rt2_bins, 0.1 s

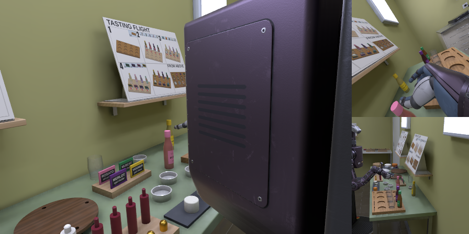R 554 -170 1009, 91 33 -26, 34 -94 0, 25, tips 13 13 105, 12 65 105, 6 36 62, -8 34 55, -18 32 50. Base. Camera -114 217 1178, 87 -47 -18, -48 -87 -4

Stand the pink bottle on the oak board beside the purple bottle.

0 130 131 124 128 128 132 177 128 128 128 128 128 128 128 128 128 128 128 128 128 128 128 128 128 128
